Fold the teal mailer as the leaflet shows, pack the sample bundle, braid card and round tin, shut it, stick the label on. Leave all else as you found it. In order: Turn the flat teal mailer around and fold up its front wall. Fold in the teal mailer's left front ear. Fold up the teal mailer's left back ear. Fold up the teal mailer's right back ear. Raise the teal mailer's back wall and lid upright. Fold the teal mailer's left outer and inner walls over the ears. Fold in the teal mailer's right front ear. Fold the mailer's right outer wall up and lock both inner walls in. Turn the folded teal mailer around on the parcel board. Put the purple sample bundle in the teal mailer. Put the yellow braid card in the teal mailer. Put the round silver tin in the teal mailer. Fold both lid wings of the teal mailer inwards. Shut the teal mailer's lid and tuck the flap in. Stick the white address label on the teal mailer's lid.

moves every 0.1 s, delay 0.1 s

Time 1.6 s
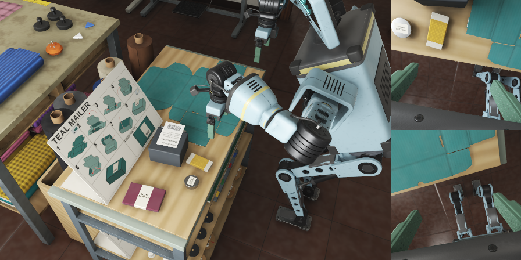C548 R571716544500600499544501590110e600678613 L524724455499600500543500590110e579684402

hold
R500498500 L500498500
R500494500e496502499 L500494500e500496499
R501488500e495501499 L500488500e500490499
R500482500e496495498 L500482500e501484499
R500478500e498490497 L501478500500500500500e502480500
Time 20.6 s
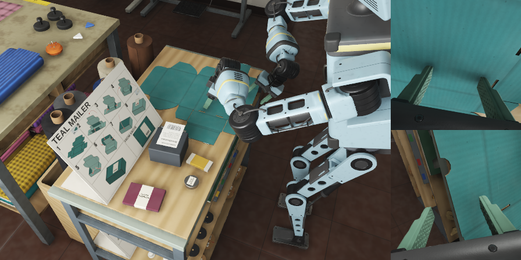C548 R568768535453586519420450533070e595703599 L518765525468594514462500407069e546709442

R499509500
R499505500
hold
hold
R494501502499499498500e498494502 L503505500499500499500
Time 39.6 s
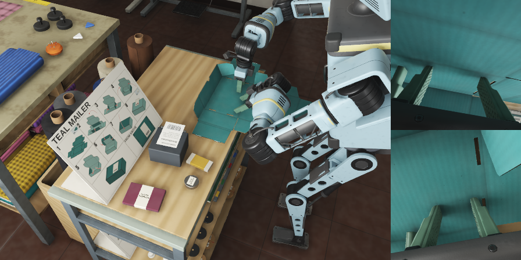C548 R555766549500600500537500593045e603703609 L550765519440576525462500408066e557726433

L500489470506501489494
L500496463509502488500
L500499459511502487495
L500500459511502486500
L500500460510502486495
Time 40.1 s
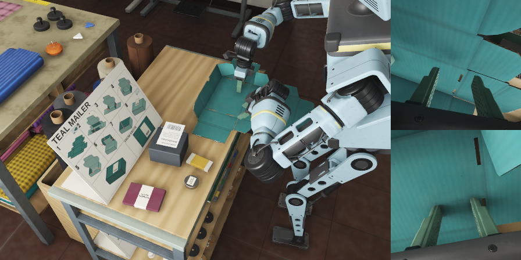C548 R555766549500600500537500593045e603703609 L551760502456583536462519410050e558721407

L500501460510502487500
L500503464510501488500
L500512479506501492500
L500519495
L502516505
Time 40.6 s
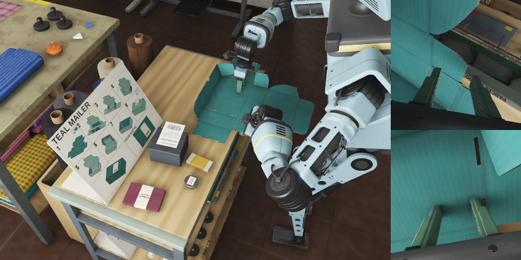C548 R555766549500600501537500593045e603703609 L551761483475582552466542416045e568706379

L503508510
L504502512
L504499512
L503491511
L502483512
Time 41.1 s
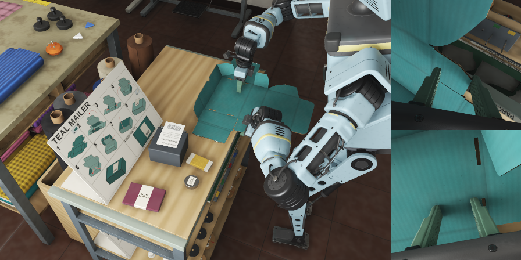C548 R555766549500600500537500593045e603703608 L553765487476583551466542416046e567711383

L502480516
L503479521
L504481525
L505484528501500500500
L506490530
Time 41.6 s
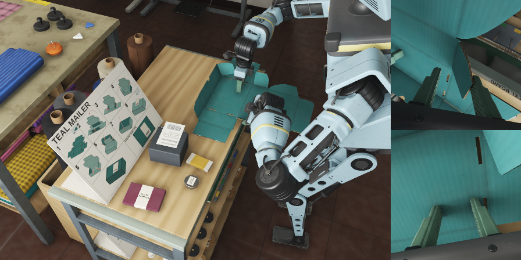C548 R555766549500600501537500593045e603703609 L555755495476583551466542416045e561712390

L507499531
L506508529
L505515525
L504521519
L502521513500500501500
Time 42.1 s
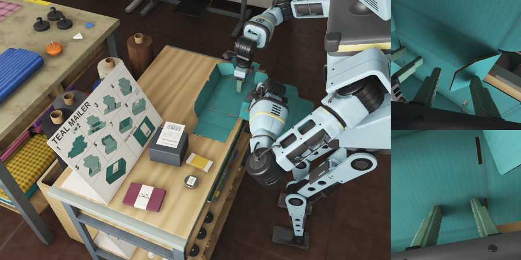C548 R555766549500600501537500593045e603703609 L558756510475582551466542416045e558720407

L498510501498499506500
L493496491497497512500
L492491487497495515500
L492491486496495515500
L493492487496496515500
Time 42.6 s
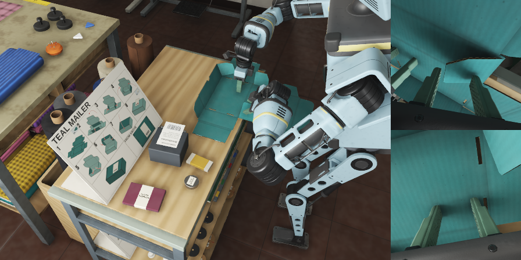C548 R555766549500600501537500593045e603703609 L557759510461579547464533413045e560724410

L493494489496497515494
L494498491497497516500
L495501492497498516494
L495503492496498516500
L495502492496498516496
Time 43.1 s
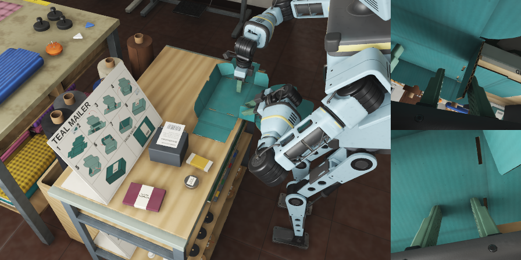C548 R555766549500600501537500593045e603703609 L554756504436567538461516409034e561726411

L495502493497498516500
L495503493497499514500
L497502496498499509500
hold
hold
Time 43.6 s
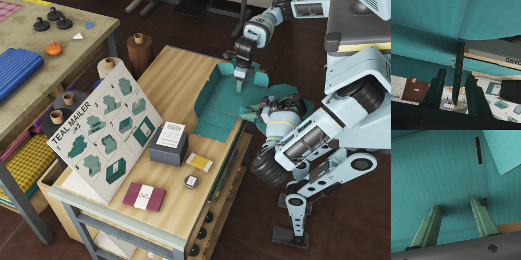C548 R555766549500600501537500593045e603703609 L552757500420550533462500407030e563728412

L499501500500500500470
hold
hold
hold
L499500498
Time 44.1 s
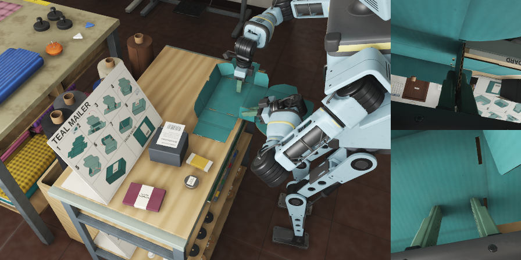C548 R555766549500600500537500593045e603703609 L552757501420550533462500408003e563728413

L499500498499500500500
hold
hold
R504497507499493500491 L497499499496500493500e493494503
R507487516499486500485 L494499501492500486500
R509484526497484502500 L494499503492500483500
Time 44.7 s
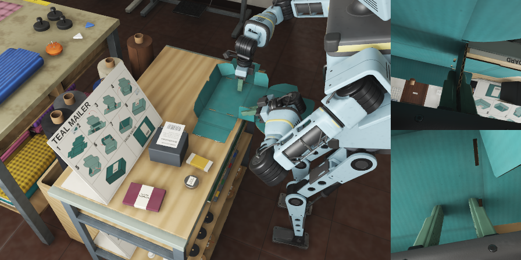C548 R556765552500600500530500595033e604703610 L551757501424557531462500407002e562728413

R513491533495484504495e532484530 L495500504493499482500
R514496538494484504500 L496500504492499482500
R514497540493484504496 L495501503492500482500
R513499539493484504500 L494502502492500482500
R511499537493484505509 L494502502492500482500
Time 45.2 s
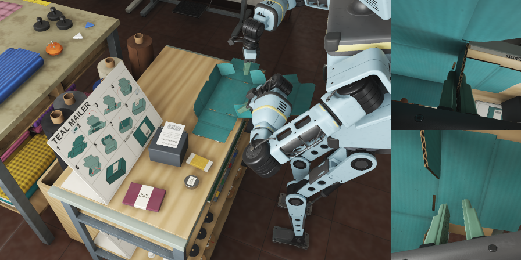C548 R563761571495599489499511599021e621695625 L548756502446582522462500407002e557723417

R505499529495484506500 L494503502492500482500
R498499523497483506509 L494503502493500482500
R494500520498483507500 L494504502493500482500
R493500520497484507510 L494504502492500482500
R494500520497484507500 L494505502492500483500
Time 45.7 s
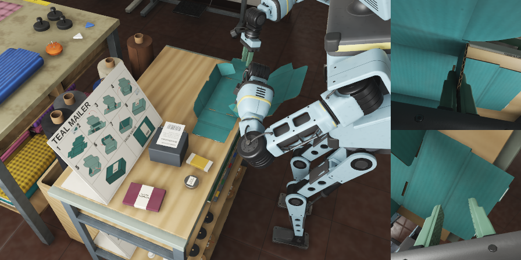C548 R563760586488597478467517593045e636690632 L545756504477597510462500407002e552719422

R494500519498484507509 L495505502492500483500
R495500519498483507500 L495505502492500483500e491489515
R495500519497483508509 L495506502492500483500e489486515
R494500520497484508500 L495506501493499483500e490484515
R494499520497484507509 L496506501493499484500e492486517
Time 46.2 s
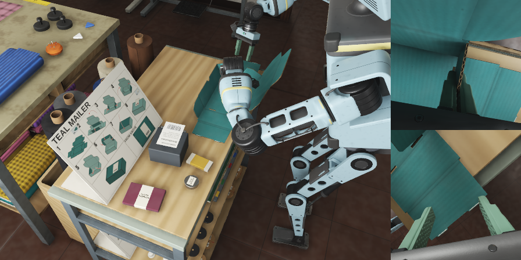C548 R560760596483593468438515577067e641689633 L542758505511599496462500407002e548713431

R494499519498484507500 L496506501492500484500e493485519
R495500519498483507509 L496506501492500483500e494487523
R494500519497483508500 L496506501492500483500e496488524
R495501517497484508500 L497505500494500484500e498491523
R497505510499484508500 L497503499501500489500
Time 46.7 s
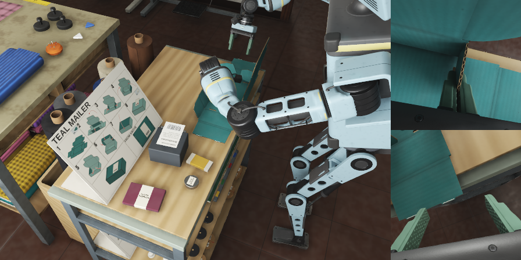C548 R557759607482589458415508553086e641690633 L540761506542589484463501407002e544706442

R498508503500485508500 L498501498507500494500
R499506499500491505500 L500501498506500497500
hold
L500502500
hold
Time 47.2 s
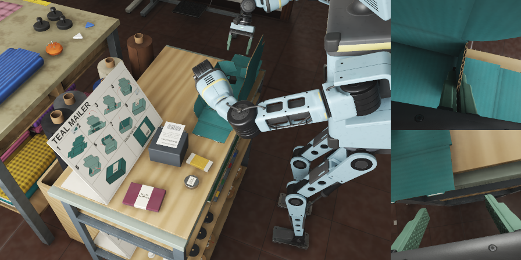C548 R556761609482587454407500537086e640692632 L539760505549586488463508407002e544705442

R501502499
R503510496500501500500
R504517493
R500512489500501500500e498502499
R495504487
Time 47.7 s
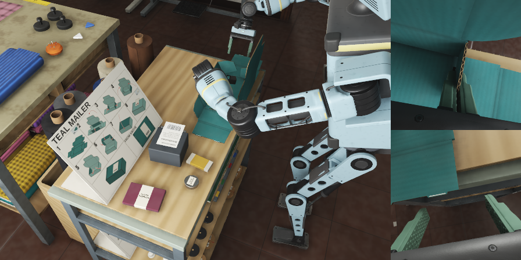C548 R557766606481587454408500538086e641693632 L539760505549586488463508407002e544705442

R493500486
R495500486
R496497490 L500505501499500501500
R497494494 L501507502496500502500
R497492494 L501509503495500503500
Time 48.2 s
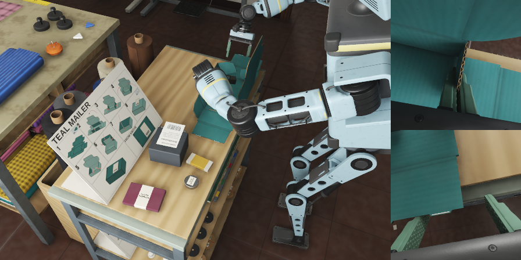C548 R555765600481587454408500538086e638694631 L539761505548586485462505407002e544705443

R497492494499500499512 L501510502496500503500
R494490493496500493500 L502510502498499503500
R490486490494501487514
R485483484494501485500
R483483478494500485506
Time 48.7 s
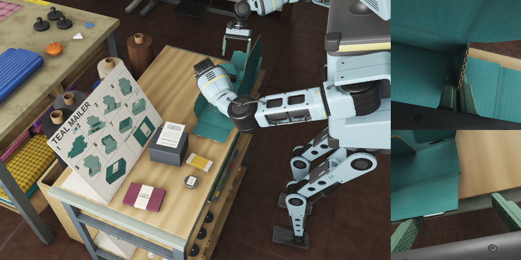C548 R552759596492586449409514538105e632693630 L539762506547586480462499408002e545705447

R481482474494500486500 L502508500499499502500
R481482474494501488500e465496484
R488488484497501492500
R495496494
hold
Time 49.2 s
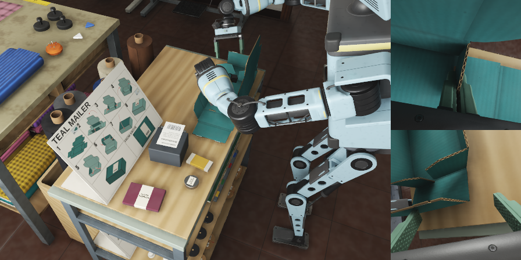C548 R545751585510581442414536536110e615692622 L539762506546587480462499408002e544705447

R499500500
hold
R497499498500500500500
R489496487502498499500
R481493476505496497500
R479493470507496495500
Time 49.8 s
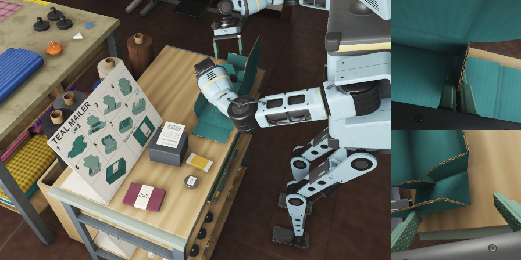C548 R543751583511582443414536535110e612692621 L539762506546587480462499408002e544705447

R481495469508496494500
R486499470508495494500
R492504472508495493500 L502508500
R500508476507496492500
R505507481505496493488
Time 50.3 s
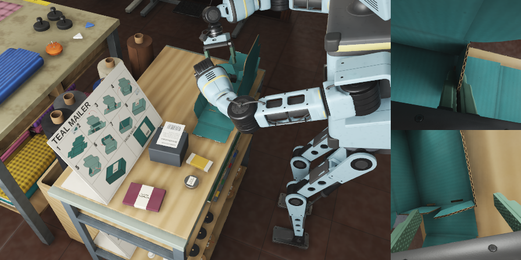C548 R535749567525587457415541533110e595691606 L539762506547586480462499408002e545705447

R507505488504497495500e492497492
R505502493504498497487
R504500496503498499500
R505500496503498499491
R505501496503498499500
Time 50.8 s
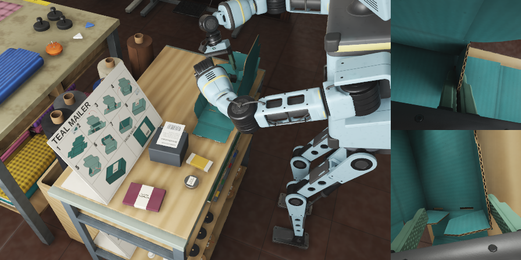C548 R537751560534587466417545532090e591690601 L539762506547586480462499408002e544705447

R504502495504498498500
R502506494505497497500
R500510494506496497500
R499513495507496497500
R498513496507497497506
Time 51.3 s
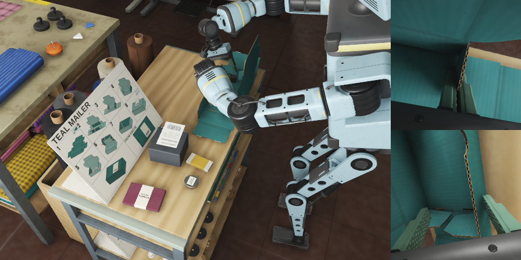C548 R539754557539589476417545532080e588690597 L539762506547586480462499408002e544705447

R499511500507504496500
R499507505508512497509
R499504507508516497500
R499503508507517497506
R500503508507517497500
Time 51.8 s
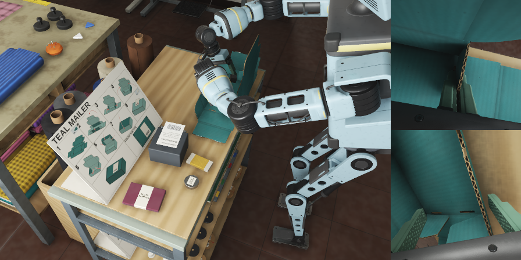C548 R538758558542589484425545549094e585691592 L539762506547586480462499408002e544705447

R501503508508516497505
R503502508508516497500
R504502508508517497500e503496506
R504502507508517496500e502496506
R505502505507516496493e503499505
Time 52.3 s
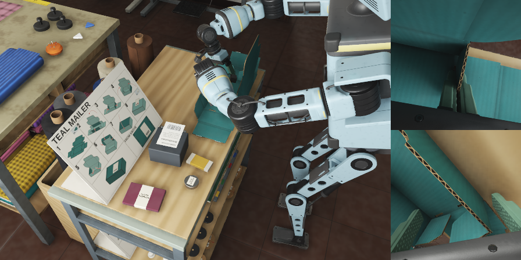C548 R540760562542589483448539576105e587691595 L539762506547586480462499408002e545705447

R508503503507516495500e504502506
R509500502507516495492e504500506
R511503501507516494500e504501506
R511502500507516494492
R512502499508516494500
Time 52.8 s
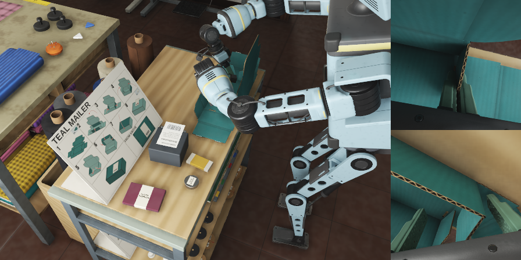C548 R544760564545588482478530593091e589690598 L539762506547586480462499408002e545705447

R514501497508516494492
R515501495508516495500
R516501494508516495492
R516500493508515495500
R516500494508515494492
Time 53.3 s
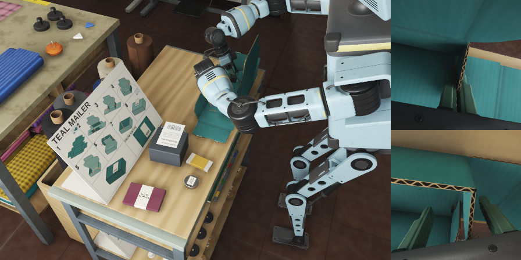C548 R552761562548586482510515598067e592691603 L539762506547586480462499408002e544705447

R516501494508516494500
R515501494507515495500
R510501496504509497500
hold
hold
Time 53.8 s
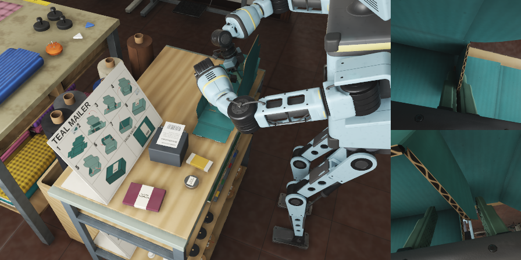C548 R560761558550584480536500593059e595691606 L539762506547586480462499408002e544705447

hold
hold
hold
R499501501
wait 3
R495486503498495502500e498489502
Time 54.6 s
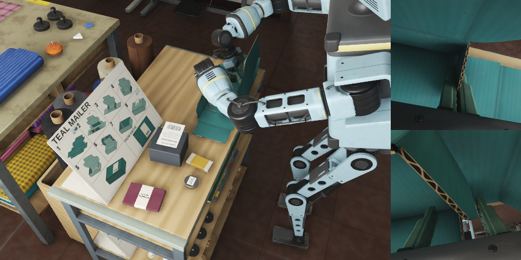C548 R560761559550584480536501593059e595691606 L539762506547586480462499408002e544705447

R491470505496491504500e498481505
R488462506495489505500e499479505
R490466507494488506504
R493477513493488508500
R498492521493488509503
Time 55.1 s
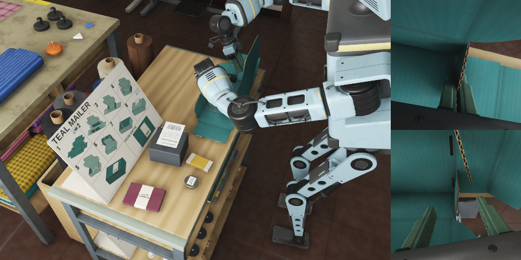C548 R555745562545587481518512598063e595683609 L539762506547586480462499408002e545705447

R499498525492488510500
R499498525492487511500
R499498524492487511500
R500498524492488511505
R500499524492488511500
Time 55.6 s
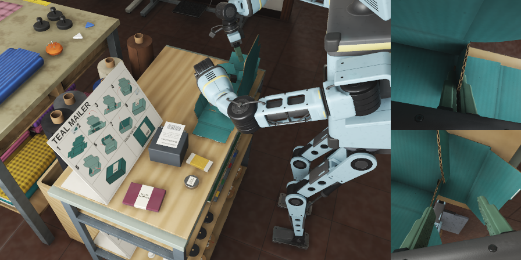C548 R555744575532592477490527596070e605682618 L539762506547586480462499408002e545705447

R500499525492487511503
R500501523493487510500e519498512
R500503523493487510503e518498511
R500505522494487511500
R501505522494487511503
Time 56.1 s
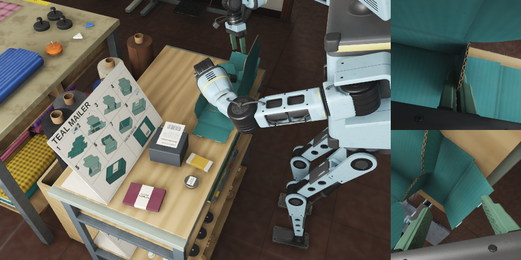C548 R555744588519593470461535585076e616681626 L539762506547586480462499408002e544705447

R501505522494487511500
R501506522494487511504
R501506522494487511500
R500506522494487512504
R499507520494487512500
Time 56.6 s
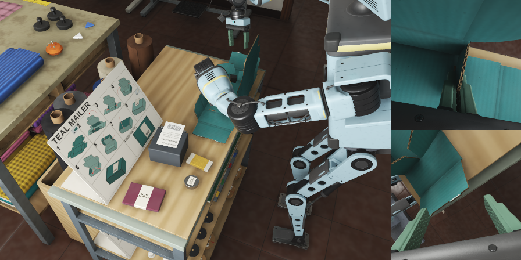C548 R556747600508592463434533568087e626683630 L539762506547586480462499408002e544705447

R499511516494487511506
R496517509494487511500
R494522502494487511507
R493525499494488511500
R493524497494489511500
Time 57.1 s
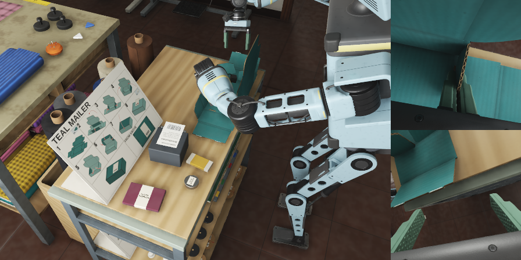C548 R554755605499588452414523545100e629688630 L539762506547586480462499408002e544705447

R493515492496493507500e494507496
R492505486
R492500483
R493500482500500500503
R492496482499500497500
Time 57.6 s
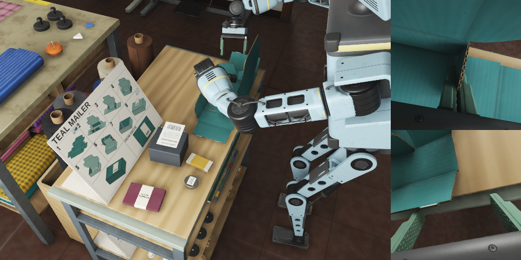C548 R550760599496585448408517536101e626692628 L539762506547586480462499408002e544705447

R490491483498500494504
R489488483497500493500
R489487483496500492503
R488487483496500491500
R489489484497500492500
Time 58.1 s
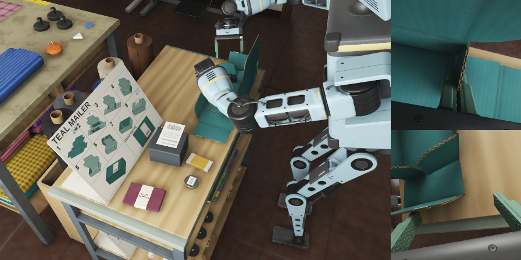C548 R545755589506582444411530535110e617693624 L539762506546587480462499408002e544705447

R493493490
hold
R500500500500500499500
hold
hold
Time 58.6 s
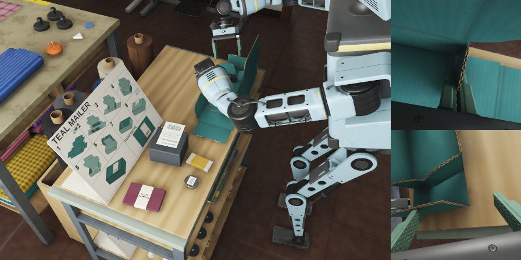C548 R543752585511581442413536534110e612692621 L539762506546587480462499408002e544705447

R505503513502500506497 L502505500500499504500
R512506525504500512494e530494519 L503503500501499507500
R516508529504501512500 L503501500502499509500
R514510526504500510496 L503500500502499509500
R512517523 L502501499
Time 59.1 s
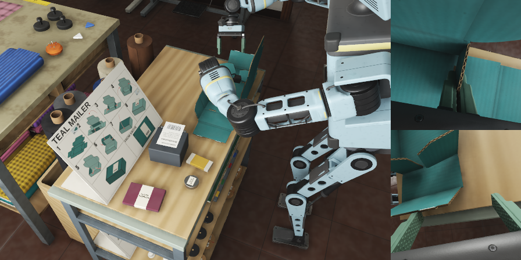C548 R548755595499585447409521536100e621691627 L540761506538591484462499407002e544705443

R509522518501500502500 L501502499500500502500
R503516505
R497506492
R494502485
R494501484500500499503
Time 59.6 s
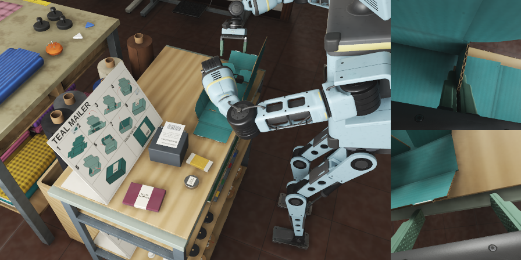C548 R549761599496585448408517536100e626693628 L540761506536592485462499407002e544705441

R493497485498500496500
R492491486497500494500
R491489487497500494500
R491489486498500493506
R492489486498500493500e481495492
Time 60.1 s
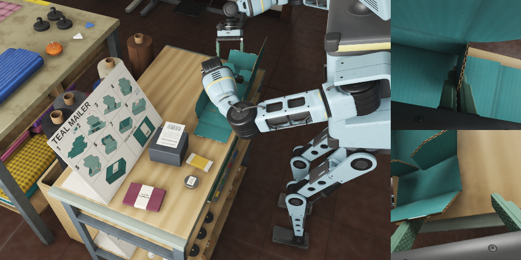C548 R545758591503583445410526535109e619694624 L540761506536592485462500407002e544705441

R491488487498500494500
R491490487499500494500
R491490485500500495500
R491491485502499497500
R492493486503499498500
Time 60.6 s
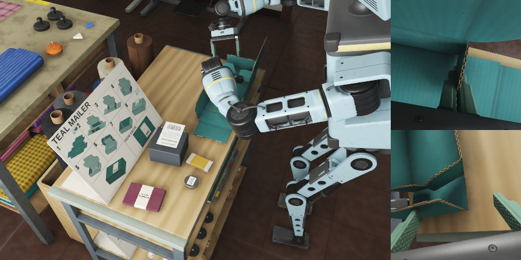C548 R541751583512582444413536534109e610691620 L540761506536592485462499407002e544705441

R496496491
hold
R500500500500500500500
hold
R500501501500500501500
R505505511501500506500
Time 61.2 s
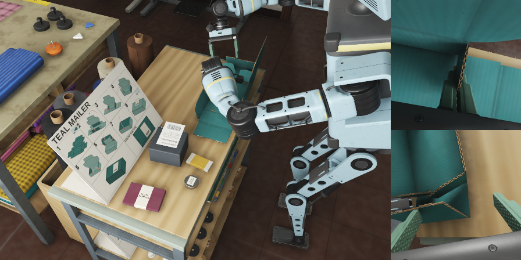C548 R539750580514583446413537534109e607690618 L540761506536592485462500407002e544705441

R511509522502500511500
R514510528502500514500
R512511526502500514500e534499518
R508516519502500512500e526501512
R504522511503500511500e519505507
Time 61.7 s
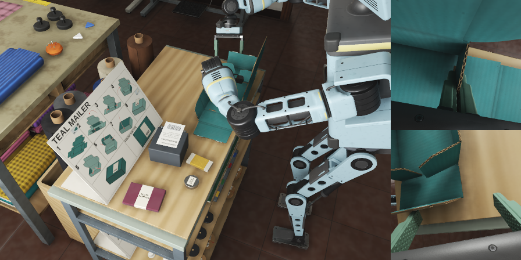C548 R544754591497586449408518534109e620691626 L540761506536592485462500407002e544705441

R503526507503501510500
R502523505503501509500
R499514497
R495505488501500502500
R493501484
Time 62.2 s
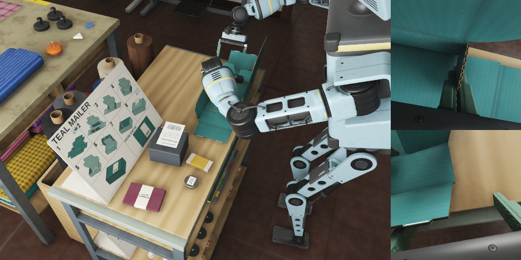C548 R546765594483586453406501535109e628694628 L540761506536592485462499407002e544705441

R493500484500500499500
R494496484499500497500
R494493484498500494500
R494491483496500491500
R494490482495501490500 L500502501499499501500
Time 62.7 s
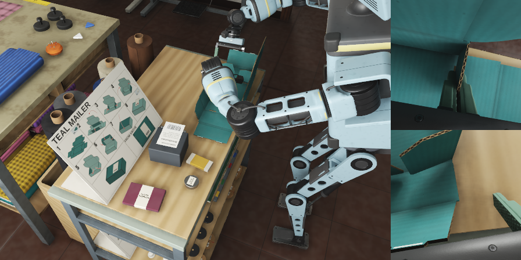C548 R542764586487587452406504534109e622695626 L540761506536592484462499408002e544705441

R494490482495501490500
R494491482496501490500
R494494484497501492500 L499504502498499498500
R495497487497501493500 L499507502497499495500
R496498488497501494500e487498492 L499509502496499494500
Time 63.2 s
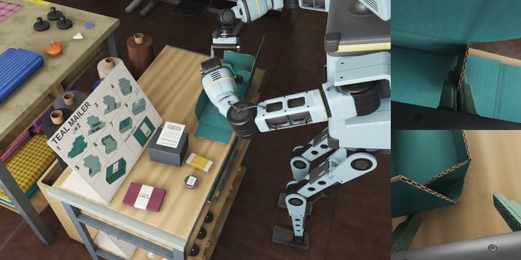C548 R539759577502584446409523534109e612695620 L540761505538591483462499408002e544705442

R496499489498500495500 L499509502497499495500
R497499493 L500508501498499499500
hold
hold
hold
